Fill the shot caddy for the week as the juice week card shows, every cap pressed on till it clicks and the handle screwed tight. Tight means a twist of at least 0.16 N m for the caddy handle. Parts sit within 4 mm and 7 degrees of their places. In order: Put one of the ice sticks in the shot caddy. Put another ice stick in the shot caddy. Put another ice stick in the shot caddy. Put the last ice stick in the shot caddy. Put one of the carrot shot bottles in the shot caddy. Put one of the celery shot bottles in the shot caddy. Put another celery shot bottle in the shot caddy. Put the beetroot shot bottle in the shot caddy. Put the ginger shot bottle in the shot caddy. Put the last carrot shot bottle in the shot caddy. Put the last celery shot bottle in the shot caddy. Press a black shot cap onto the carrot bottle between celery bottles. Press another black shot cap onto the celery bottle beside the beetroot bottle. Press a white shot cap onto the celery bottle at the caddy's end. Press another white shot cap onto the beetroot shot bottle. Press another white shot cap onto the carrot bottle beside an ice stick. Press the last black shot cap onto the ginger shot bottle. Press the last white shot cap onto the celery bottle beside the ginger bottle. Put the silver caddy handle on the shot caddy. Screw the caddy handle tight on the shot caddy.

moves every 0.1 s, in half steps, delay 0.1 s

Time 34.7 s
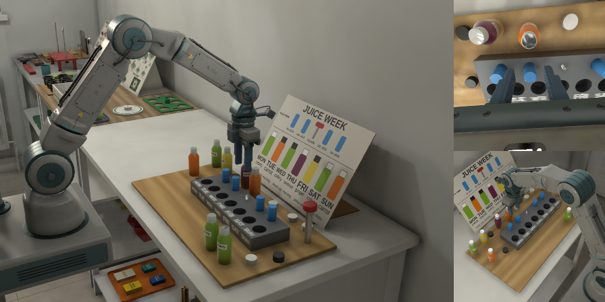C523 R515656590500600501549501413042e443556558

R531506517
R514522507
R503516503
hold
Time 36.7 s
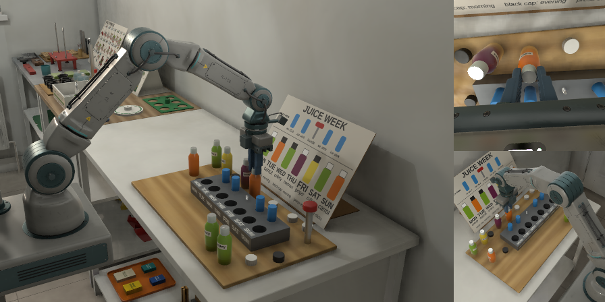C523 R523665593500600501549501413021e451564562

R500496500
R501476497
R501454491
R498432470
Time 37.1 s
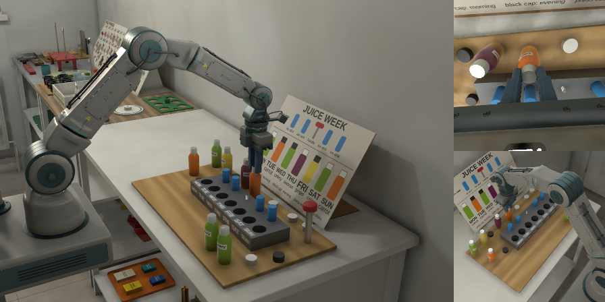C523 R523661593499600501549501413021e449563561

R498424449
R499430426
R499442416
R499454407
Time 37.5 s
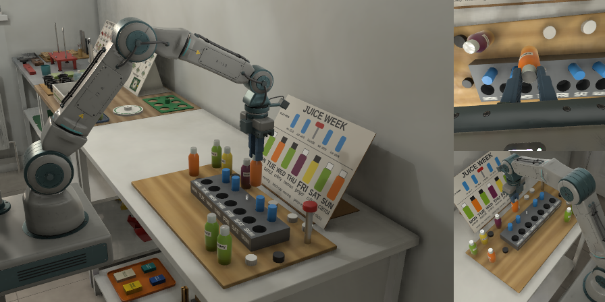C523 R523647579500600501549501413021e444556553

R499462400
R500468398
R498474399
R498482399
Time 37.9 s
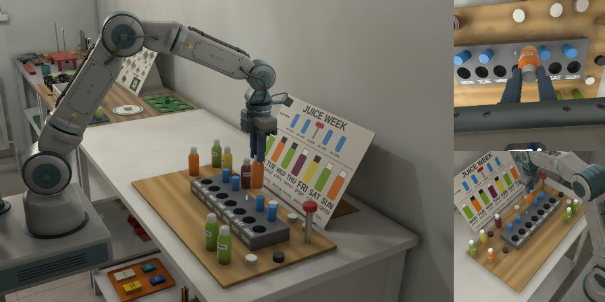C523 R522640559500600501550501413021e440552545

R499488396
R499502396
R499516402
R498538420
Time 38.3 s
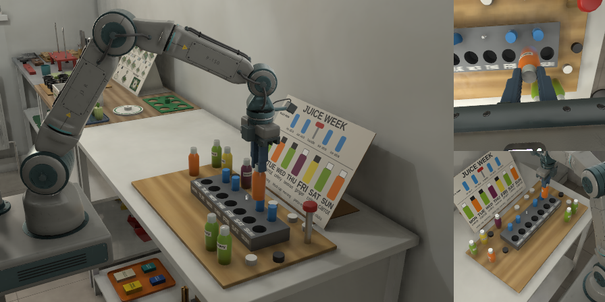C523 R522640538500600501549501413021e439551537

R501554441
R501556467
R501546487
R499524498
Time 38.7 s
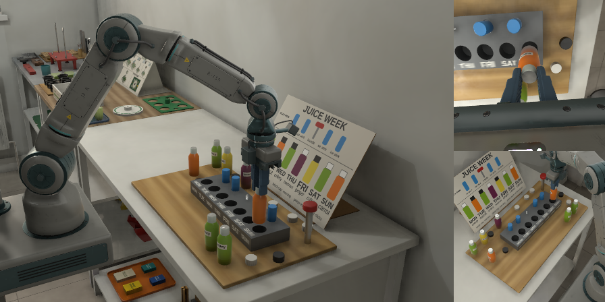C523 R522651530500600501549501413021e442553535

hold
hold
hold
R503506501
R503514501
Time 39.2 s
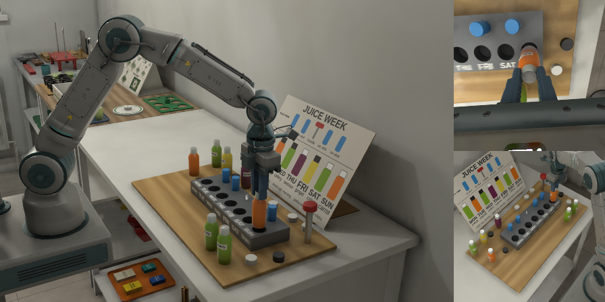C523 R522652530500600501549501413021e443553535

R503518501
R501518502
R500522500
R500528500
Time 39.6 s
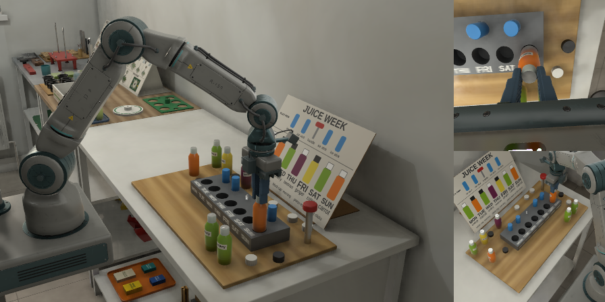C523 R523656530500600501549501413021e445555535

R500530500
R500530500
R500526500
R500518500
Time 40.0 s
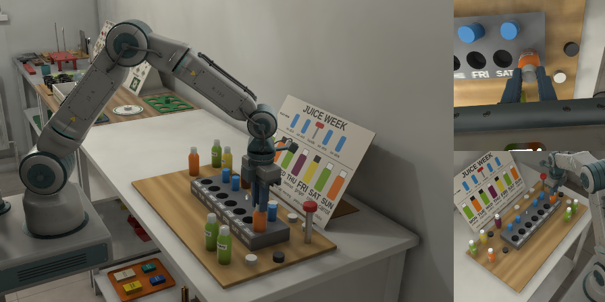C523 R522662530500600501549501413021e448556535

R500508500
hold
hold
R500504500498500501519
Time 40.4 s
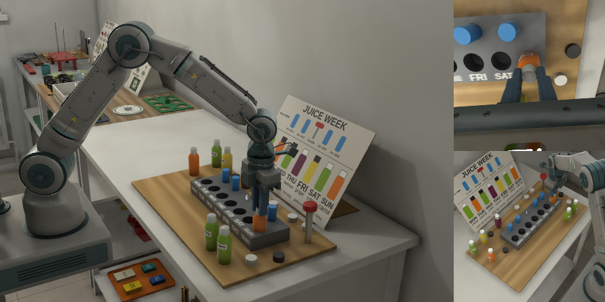C523 R523663530500600501549501413021e448557535

hold
R500502500500500500500
hold
R497490497
